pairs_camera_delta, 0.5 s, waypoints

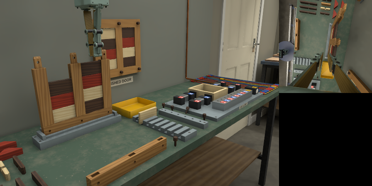R -177 -169 921, 2 96 29, -68 -20 70, 23. Base. Camera 412, -3 -96 -28

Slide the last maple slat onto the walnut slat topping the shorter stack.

position x=+93 y=+54 z=+7 rotation rx=-0.4 ry=-0.3 rz=-0.6 | base forward=+0 left=+0 turn_left=+0.0
